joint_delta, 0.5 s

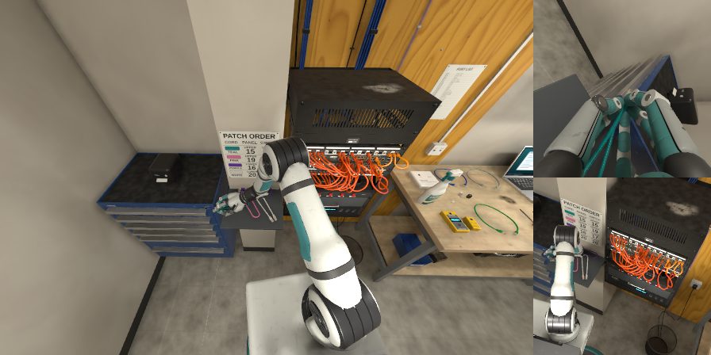R joints -14 52 103 90 54 -68, 563 340 1030, 4 84 -54, 99 3 11, 8, tips 0 -8 146, 16 -3 146, 8 12 146, -4 12 143, -9 -3 143. Torso joints 866. Base. Camera 23 177 1813, 68 -10 -73, -15 -99 0

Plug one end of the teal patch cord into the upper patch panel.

R504497564676537200492t500522483i487502493m490485489r504485491l515505490
